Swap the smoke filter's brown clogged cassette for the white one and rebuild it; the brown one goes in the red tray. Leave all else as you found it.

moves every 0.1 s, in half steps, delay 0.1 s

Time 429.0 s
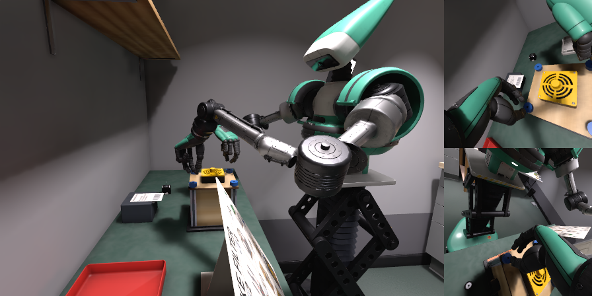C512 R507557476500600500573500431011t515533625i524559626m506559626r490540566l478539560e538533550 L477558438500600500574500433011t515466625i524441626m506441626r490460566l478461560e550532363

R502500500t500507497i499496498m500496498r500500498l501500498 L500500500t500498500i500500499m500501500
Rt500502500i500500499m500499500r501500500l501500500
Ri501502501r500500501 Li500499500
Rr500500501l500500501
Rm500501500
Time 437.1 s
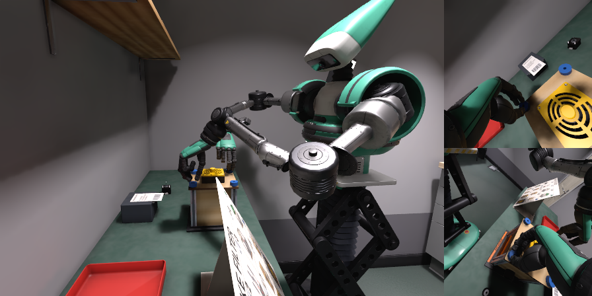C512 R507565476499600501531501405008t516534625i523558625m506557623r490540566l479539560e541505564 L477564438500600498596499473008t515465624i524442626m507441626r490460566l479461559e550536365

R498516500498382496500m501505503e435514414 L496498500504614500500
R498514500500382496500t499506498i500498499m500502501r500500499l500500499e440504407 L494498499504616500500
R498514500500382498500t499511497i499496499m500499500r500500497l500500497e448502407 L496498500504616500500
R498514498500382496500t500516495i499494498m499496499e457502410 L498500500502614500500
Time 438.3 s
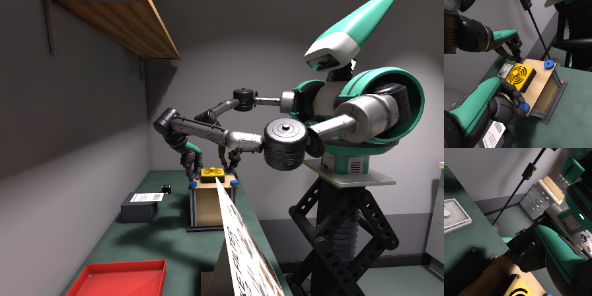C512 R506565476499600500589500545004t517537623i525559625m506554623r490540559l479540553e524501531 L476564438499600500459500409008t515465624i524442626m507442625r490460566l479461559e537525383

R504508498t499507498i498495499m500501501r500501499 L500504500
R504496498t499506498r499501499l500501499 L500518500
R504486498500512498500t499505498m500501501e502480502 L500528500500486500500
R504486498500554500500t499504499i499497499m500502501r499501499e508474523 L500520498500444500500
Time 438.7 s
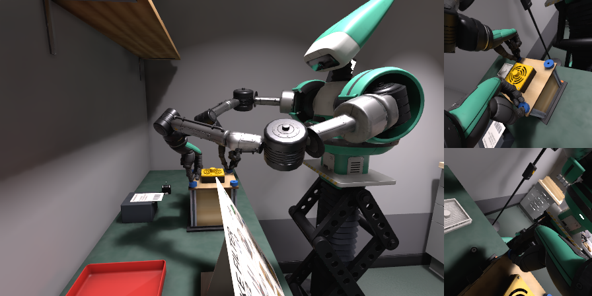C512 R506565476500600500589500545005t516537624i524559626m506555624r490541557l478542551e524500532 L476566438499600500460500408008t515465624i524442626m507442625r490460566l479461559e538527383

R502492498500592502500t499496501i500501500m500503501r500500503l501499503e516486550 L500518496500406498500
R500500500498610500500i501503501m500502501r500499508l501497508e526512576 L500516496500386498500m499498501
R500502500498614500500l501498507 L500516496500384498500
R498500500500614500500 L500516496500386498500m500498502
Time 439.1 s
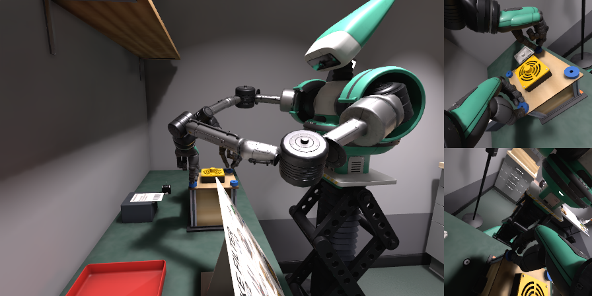C512 R507564476499600500598501482007t515536624i524558625m506558625r490541562l479539557e529500545 L476566438499600500525500403008t514465624i524442626m506442624r490460566l479461559e548533367

R500498498500610500500r500500502l500500502e549494584 L500516496500388498500t501499501
R500500500498610502500 L500516496500390498500t502499501m500498503e517514491
R498498500498610502500 L502516498500390498500
R500504500500610502500e562488570 L502518498500388498500i500500499e497522512
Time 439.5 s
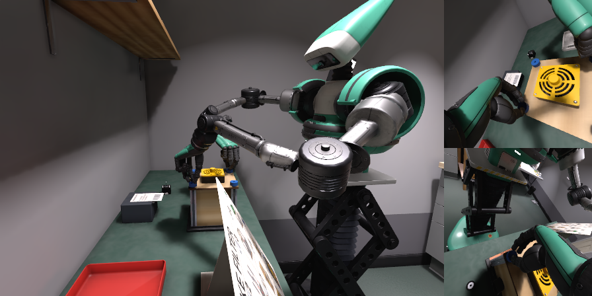C512 R507563476499600501555501416008t515536624i524559626m506558625r490541566l479539560e539500562 L476566438499600500586501449008t514465625i524442626m506443624r490460566l479461559e551535364

R498498498500608502500 L502518498500390496500e475520552
R498498498500598502500 L502518500498400496500
R498498498500586502500 L502518500498412496500m500497503
R498500498500576504500 L502516500498424498500t502500499i500500501
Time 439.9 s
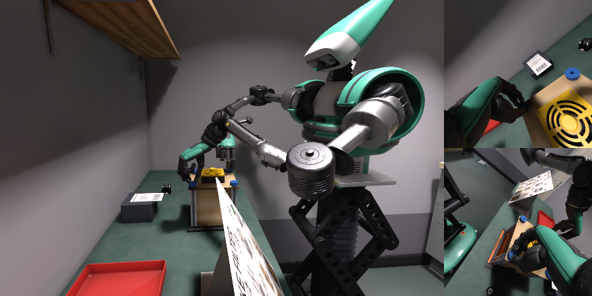C512 R507563476500600501485501401008t515536624i524559626m506558625r490541566l479539560e549494570 L476566438499600500598501521007t515464625i524442625m506443625r490460566l479461559e546538375

R500512498498550502500 L502504500498450498500m501496503
R500526500498516502500 L504490500500482498500
R498524500500476500500 L502488500500522498500t499500500
R500520502502446498500m500502502e484538495 L498492498500554498500m500499500
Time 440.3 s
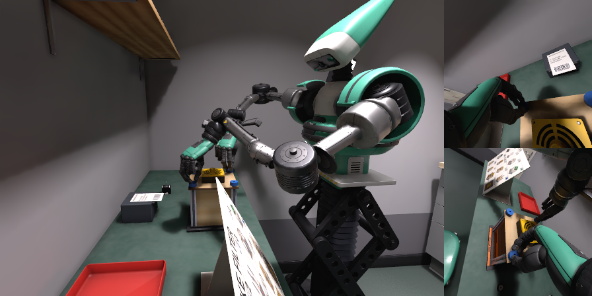C512 R507565475499600499460499408008t515534624i524559626m506556623r490541566l479539560e550494571 L477564438500600500589501546009t516464624i524442626m507439627r490460566l479461559e544538379

R500520502502428496500m500503503e479558490 L496498498500570500500m500502498e513496469
R500520504500410496500t500502500e468560477 L494502499502586500500e528486434
R500520504498394496500m501504504e453544460 L496504500502604500500
R500520502498384496500t499502500m501505504e441532441 L498500496502614500500
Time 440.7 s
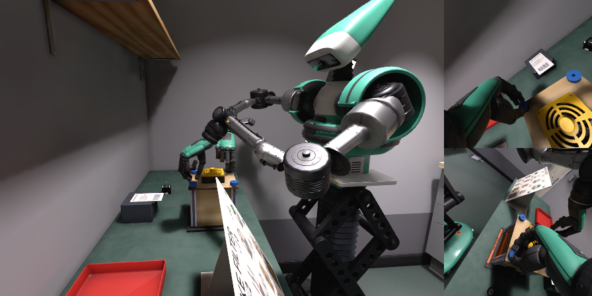C512 R507565476498600501513501401008t516534624i524559626m506556623r490541566l479539560e544503567 L477564438500600499600500492008t515465624i524442626m507441626r490460566l479461559e549536367

R498518500499382494500t498502500m501506504e434524424 L498498498502616500500
R498518500499382494500t498503500e433516410 L494496499504614500500
R498518500499382494500m500508505e442512409 L494500499504614498500
R498518498498382496500t497503500e448500405 L496500500502616500500
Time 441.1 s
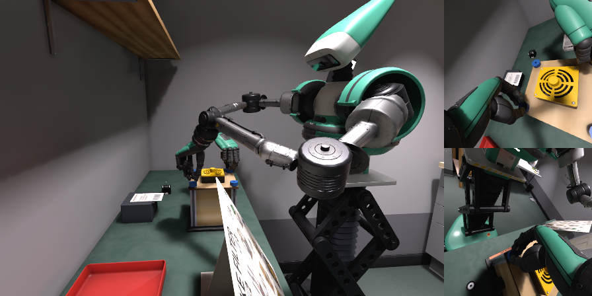C512 R507565476498600500582501443007t517535625i524559626m506556624r490541566l479539560e532505551 L477564438500600499562499421008t515465624i524442626m507441625r490460566l479461559e549532364

R498518498500382496500m500508505e456494406 L498500500502616500500
R498518496500382496500t496502499m501509505e465498413 L498498500502616498500
R498516496500384496500 L498500500502612498500
R500514496500424496500t495501499m501509505 L498502502502574498500
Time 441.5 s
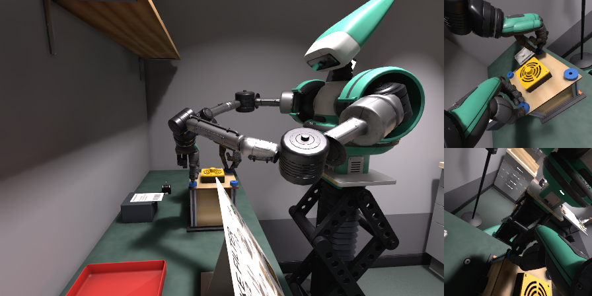C512 R507565476499600499598501522007t517536625i524559626m506556624r490541566l479539560e525504535 L476564438499600500483500401008t515465624i524442626m507441625r490460566l479461559e539527379

Rm500510505 L498500502500530500500
R502514496502494498500t496501499
L500500498
R502514496500498498500t499500500i499499500m501511506
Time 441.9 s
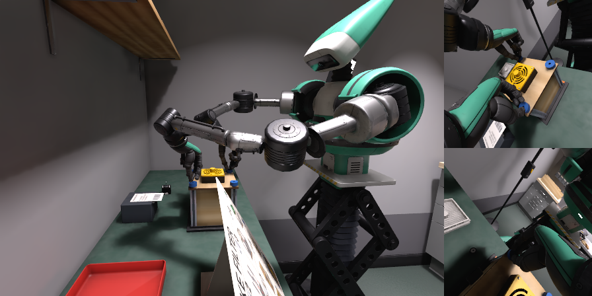C512 R506565476499600500590501544006t513536624i524559626m506557624r490541566l479539560e524504532 L476564438499600500461500408008t515465624i524442626m507441625r490460566l479461559e537526383

hold
Rm501512506
R498500500500500500500t502499500
Ri500498499
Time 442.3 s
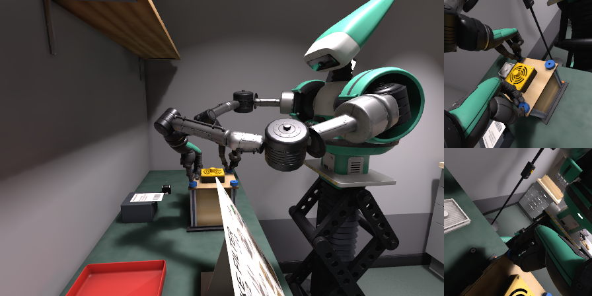C512 R506565476499600500590501544007t513536624i523560626m506558626r490541566l479539560e524504532 L476564438499600500461500408008t515465624i524442626m507441625r490460566l479461559e537526382

Rt502499500m501512505
Ri501500500
Ri500501500m501508503
R506504501500496498500 L500506502500502500500
R510500499500494498500e500490498 L500520502500504500500
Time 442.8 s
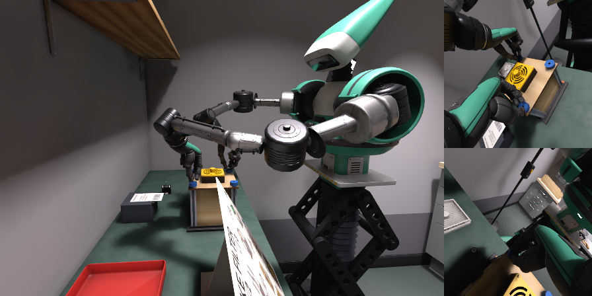C512 R506564476499600500590501543008t515536624i524558625m507560627r490541566l479539560e524503532 L476564438499600500461500408008t515465624i524442626m507441625r490460566l479461559e537526383

R512500499500518498500m500507502e503482508 L500526502500478498500
R508500499500564498500e509490531 L500518500498432498500
R502500500500600500500m499495497e517498556 L500516498498398498500
R498500500500612500500m500492496 L498516498500386498500i500499500m499499502
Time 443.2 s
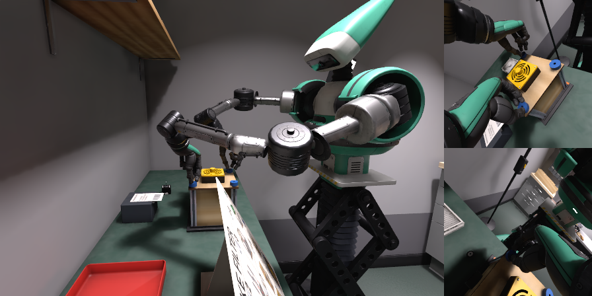C512 R508564476500600501599500517012t515536624i523558625m507567629r490541566l479539560e526501538 L476566438500600500490500401008t514466624i524443626m507442624r490460566l479461559e543530373

R498500500498614500500m500493497 L500516498500386498500
R500500500498612500500 L500516498500388498500t501498500
R500500500498610502500 L500516498500388498500e528522476
R500500498500610502500m500499500 L502516498500388498500m500497503e514526499
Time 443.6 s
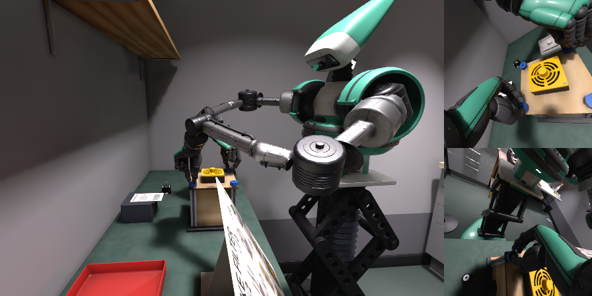C512 R507564476500600501574501432008t515536624i523558625m507559625r490541566l479539560e534503555 L476566439500600500572500431009t514466625i524442626m506443624r490460566l479461559e551534363

R498500498500610502500 L502518498500388498500
R498500500498610502500e562484568 L502518498500390498500m501497503
R498500500498606502500 L502518500498394498500t502498499
R498500500500596502500 L502518500498404496500
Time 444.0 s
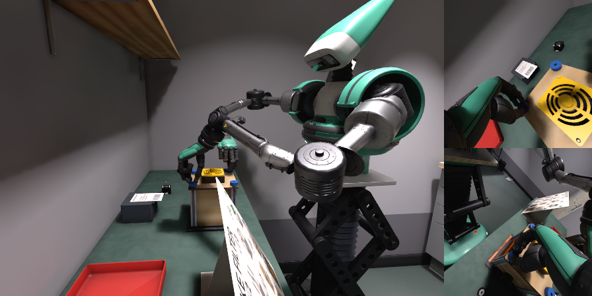C512 R507564476500600501504501400007t515536624i523558625m507558625r490541566l479539560e547500569 L476566438499600500600501501008t514465625i524442626m506442625r490460566l479461559e548538370

R498500500500586502500 L502518500500412496500e476508568
R498506500500568502500m499500500 L502512502500430496500m500497503
R498520498498538500500 L504498502498460498500
R500530500500502500500 L504490502498498498500t501498500m500497503
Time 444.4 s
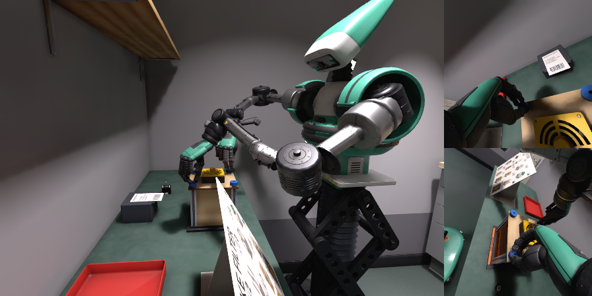C512 R507564476499600500460500408007t515535624i523558625m506557624r490541566l479539560e551496572 L476565438499600500589501546008t516464624i524442626m506441626r490460566l479461559e543538381

R502528504502462498500 L500490500500538498500t500500501m500498501
R502528504502434496500m501503502e481532488 L496494498502564498500m500501499e510500473
R500526502501418494500m501503503e473548484 L494500497502580498500t499501500m500502498
R500526502499404494500t500501501m501504504e457546466 L496504500502594500500m500502498e532494436
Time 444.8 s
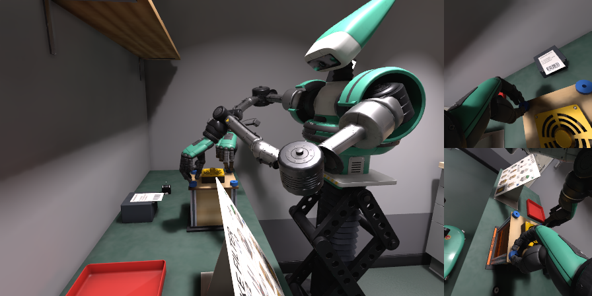C512 R507565476498600500487500401008t515534624i523558625m506556623r490541566l479539560e548501570 L477564438501600499598499518009t516464625i524442626m506440627r490460566l479461559e547539373

R500526502499392494500e442534445 L496502498502606502500
R500526500498384496500m501506504e434526428 L496498498502612500500
R500526500499382494500t499502500m501506504e435522420 L494500497502614500500
R500526500499382494500m501508505e437520412 L494500499504614500500
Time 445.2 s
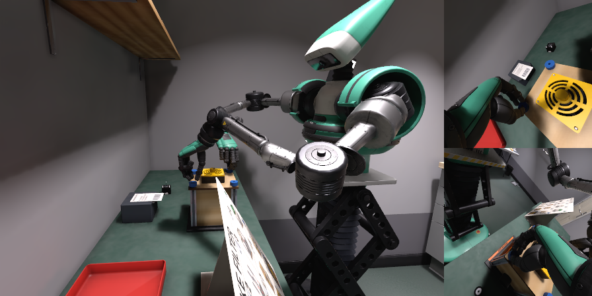C512 R507565476498600500559502419007t516534625i523558625m506555623r490541566l479539560e536504558 L477564438501600498584499445008t515464624i524442626m506441625r490460566l479461559e551535364

R498524498499382494500e442516405 L494500497504614500500
R498524496499382494500t498503499m500509505e450502403 L494498499502616500500
R500524496501382494500m500510505e461496410 L496498500502616500500
R501524494501382494500t496503499m500511506e469498415 L498500500502616498500
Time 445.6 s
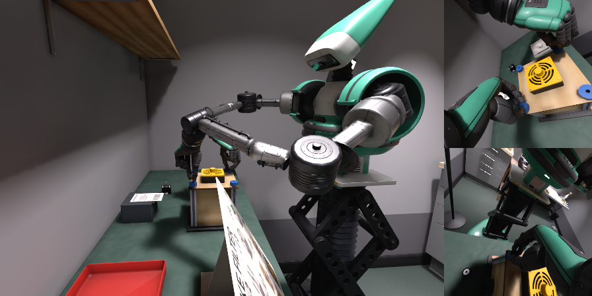C512 R507565477498600500599502489007t517535625i523558625m506555623r490541566l479539560e527503540 L476564438499600499516499401008t515465624i524442626m506441625r490460566l479461559e544531372

R503518494501396494500 L498504500502602498500
R503504492501438494500t495503499m500512506 L500518502500562498500
R505494492500490496500m500512507 L500526500500508500500
R506494495500548498500m500512506 L500520498498448500500
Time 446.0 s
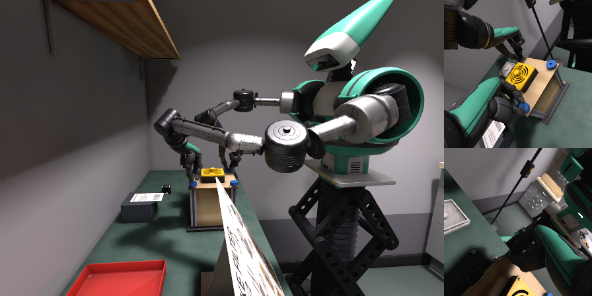C512 R506565476499600500590501545007t514536624i523558625m506557625r490541566l479539560e524502532 L476566439500600500460500408008t516464624i524442626m506441625r490460566l479461559e538527383

R506498497500592500500t500499500m501510504 L502520496498404498500
R502502500500612500500t502498500m500500499 L502520498500386498500
R500500500498614500500t502498501m500493496e533506579 L500518498500384498500t502502501
R500500500498612500500m500492496 L502518500500386498500
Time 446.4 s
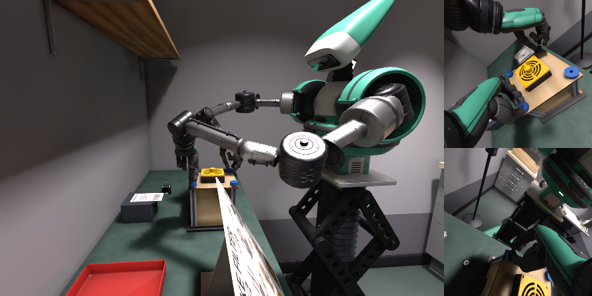C512 R507564476499600501598501482011t514536624i523558625m506566629r490541566l479539560e529505546 L476566438499600499524500403007t513463623i524442626m506441625r490460566l479461559e547534368

R500498500498612500500m500494497 L502518500502388498500t503503502
R500500500498612500500t501500500e559494587 L502520500502386498500t503503502m500500501
R500500500498614500500 L502520502500384498500t504504502
R498500500498616502500 L502520504500384500500
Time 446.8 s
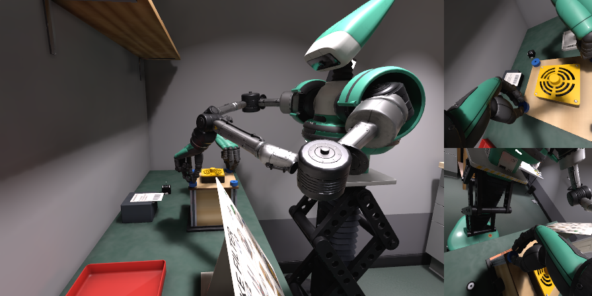C512 R507564476499600501555502416008t514535624i523558625m506560626r490541566l479539560e540504563 L476565438500600500587500450006t513462624i524442626m506442625r490460566l479461559e550536365

R498500500498614502500m500498499e561480557 L502520504500386500500t504505501
R498500500498602502500m500497499 L502520504500396500500t504505501
R498500502498590502500m500495498 L502520504500408500500t504506501m500499500e472508564
R496502502498572502500m499494498 L502520504498428500500
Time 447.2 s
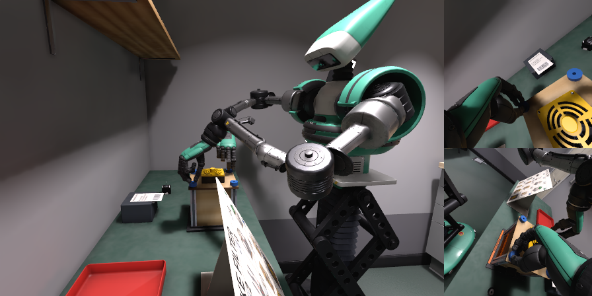C512 R508564476500600501481501402010t515535624i523558625m507562627r490541566l479539560e550500572 L476565438500600501597500525006t514463624i524442626m506443625r490460566l479461559e545538376

R496500502498540500500m499493497 L500518504498460500500t504507502
Rm499492497e502494502
Lm500498501
R498500504502500500500m499491496 L500518504500498500500t504508502
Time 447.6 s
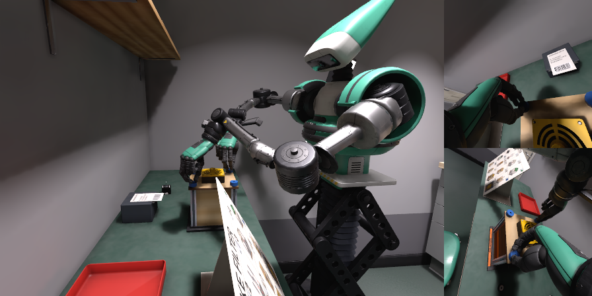C512 R508564475500600499458499409010t515535624i523558625m506562627r490541566l479539560e552499573 L476565438500600500588500548007t514463624i524441626m506442625r490460566l479461559e544538381

R498502504m499494497
Rm500502501 Lt505508502
Rm501504502
R498506500m501504502 L500512504t505509503
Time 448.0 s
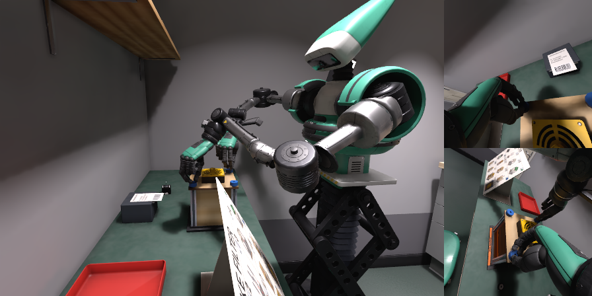C512 R508564476500600500458500409007t515535624i523558625m506556624r490541566l479539560e552499573 L476565438500600500588500548007t515463624i524441626m506442625r490460566l479461559e544538381

R498520500 L502498504
R498528502500488500500 L500488504500512500500
R499528506500458498500 L498486504500540500500t500501500
R500528504500432496500m500504503 L496492500500566500500t497495499m500501500
